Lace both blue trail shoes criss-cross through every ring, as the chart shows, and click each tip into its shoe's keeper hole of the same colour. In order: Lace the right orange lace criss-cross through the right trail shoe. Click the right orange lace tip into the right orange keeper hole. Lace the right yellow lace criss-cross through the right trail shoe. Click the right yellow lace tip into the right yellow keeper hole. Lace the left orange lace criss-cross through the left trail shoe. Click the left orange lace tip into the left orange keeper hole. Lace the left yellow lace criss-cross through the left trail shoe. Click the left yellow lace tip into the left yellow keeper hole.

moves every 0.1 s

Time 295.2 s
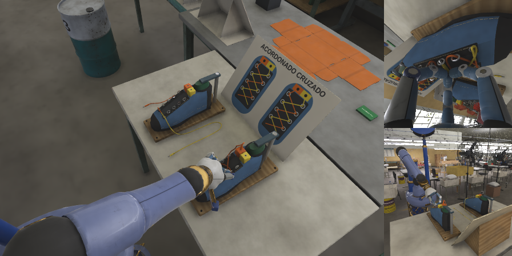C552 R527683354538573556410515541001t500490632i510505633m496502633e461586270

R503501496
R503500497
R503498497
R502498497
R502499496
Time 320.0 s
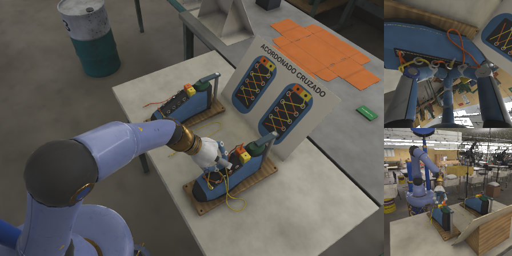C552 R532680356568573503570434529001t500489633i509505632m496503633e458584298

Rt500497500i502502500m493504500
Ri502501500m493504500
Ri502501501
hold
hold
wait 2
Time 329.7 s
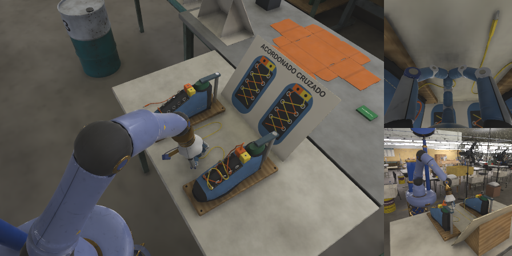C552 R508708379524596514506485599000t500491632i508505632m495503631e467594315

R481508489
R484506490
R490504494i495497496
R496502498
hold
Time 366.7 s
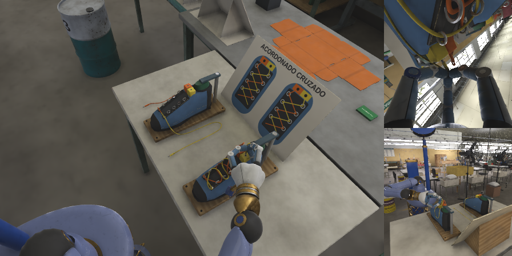C552 R548662361517512598447418519000t500491633i509505633m496502633e490665234

R500496500
hold
hold
hold
R500500499
R499502498
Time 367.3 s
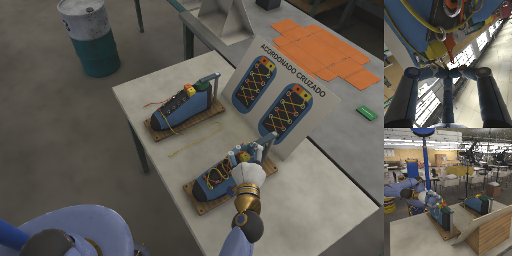C552 R548662361517511598446418519000t500491633i509505633m496502633e490665234

R499503497
R499503498
R500503500
R500504501
hold
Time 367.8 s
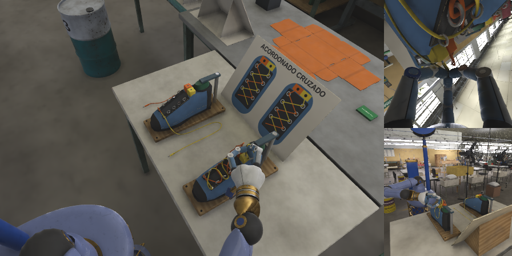C552 R548663361517511598446418519000t500491633i509506633m496502633e490666234

hold
R500500500
hold
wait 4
R500500499
R500501499499501501500
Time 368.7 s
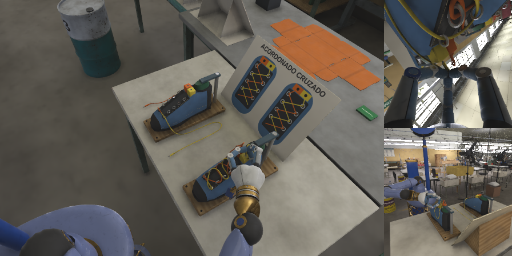C552 R548663360517512598446418519000t500491633i509506633m496502633e490666234

R500502499
R500502499
R500502499
Ri496497497m504497496
Rt500503498m505497496
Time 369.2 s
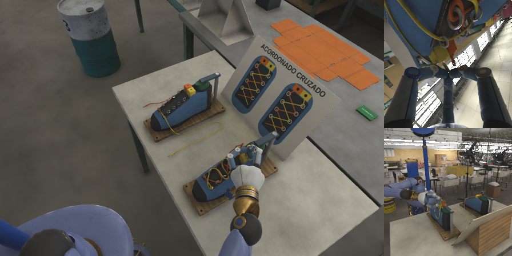C552 R548664360517512598447418520001t500491632i509506633m496503633e490665233

Rm505496496
R500500500
Ri495496496
hold
hold
R500500500
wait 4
Rt500502498i496497497m504497496
Rt500499499i499499498m499500498
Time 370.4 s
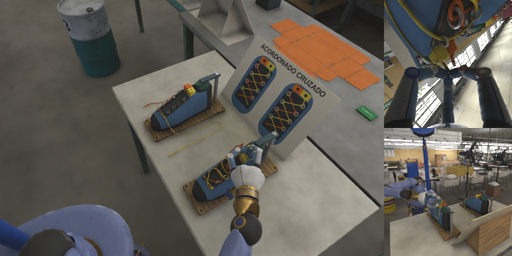C552 R548664360517512598447418520000t500491632i509506633m496503633e490665233

Rt500496500i502500499m494503499
Ri503501500m493504500
Rm494504501
Ri503500500
R500498497i503500500
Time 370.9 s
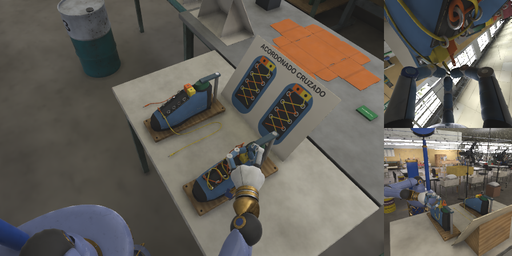C552 R548664360517512598447418520010t500487632i511507632m489507633e490665233

R499495493
R498491491494499499500t500496500i504502500m497502499
R499488491485496498500i502502500
R500486494475493497500
R500485496467490496500
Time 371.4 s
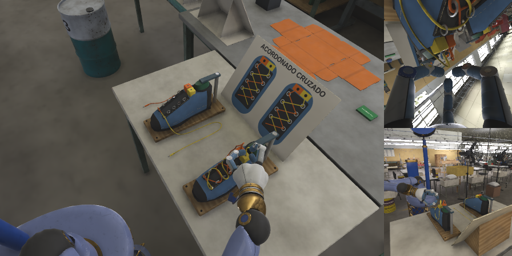C552 R548660356513531594444424533017t500483632i515509632m486509632e489649234

R500486499462489496500
R500490502460489495500
R500494505460489495500
R501497507460489495500
R501499509460489495500
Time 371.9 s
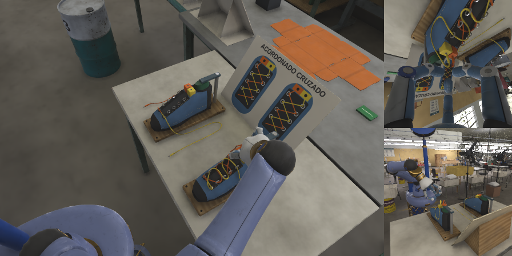C552 R547657356502584555429462559018t500483632i515509632m485509632e492617262

R500501510460488496500
R499501509463489498500
R500502508469491499500
R499501505479493499500
R499502503
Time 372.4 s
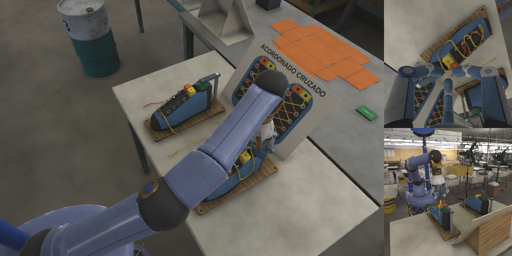C552 R547658359500600502417499556018t500483632i515509632m485509632e493614299

R500502500497499500500
hold
hold
R500502500
R499508502
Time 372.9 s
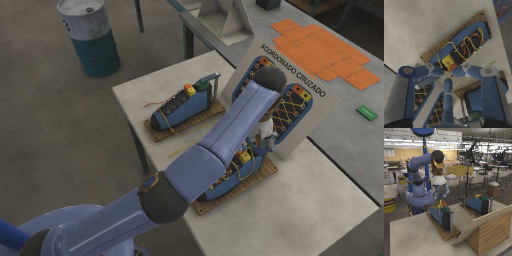C552 R547659359500600500417500556018t500483632i515509632m485509632e493615301

R499515503e505506496
R499518503
R499518503
R499516502
R499513501
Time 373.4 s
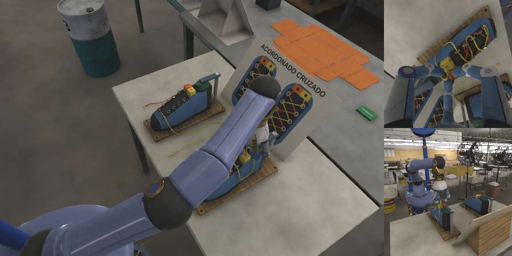C552 R546667360500600500417500556018t500483632i515509632m485509632e495617299

R500507500
hold
hold
Rt500505500i496497500m504497500
hold
Rt500505500i496497500
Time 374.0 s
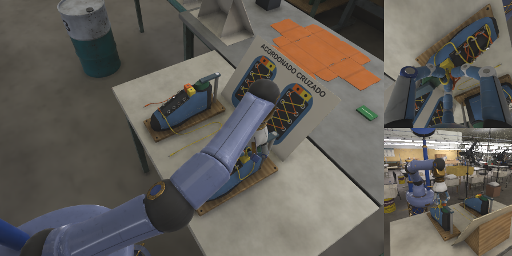C552 R546669360500600500417500556012t500487632i512507632m488507632e495618298

Rt500504500i496498500m504497500
Rt500504500i496498500m504498500
Rt500504500i496498500m504498500
Rt500499500i500499500m504498500
Rt500505497i493495495m507496495
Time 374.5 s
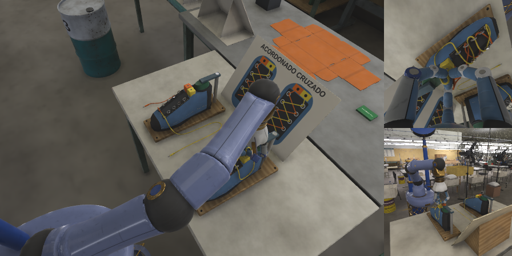C552 R546669360500600500417500556003t500490633i509505633m492505633e495618298

Rt500511492i486491488m514492488
Rt500512492i484492487m514492487
Ri486492488m513493489
Rt500512491i485491487m514492487
Rt500513490i484490485m516492485
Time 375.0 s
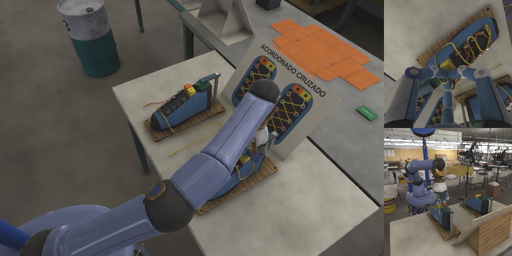C552 R547669360500600500417500556000t500491632i507505632m493503632e495618298

Rt500515489i483489483m518491483
hold
hold
R500500500t500514489
R500501500
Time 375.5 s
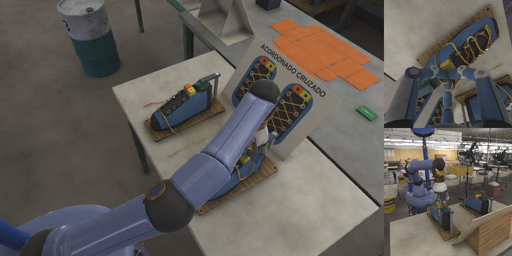C552 R547669360500600500417500556000t500492632i507505632m493503632e495618298

R500503500
R500504500t500513490i484490485m517492485
R500506500t500514489i483489483m518491483
R500507500
R500508500m518491484
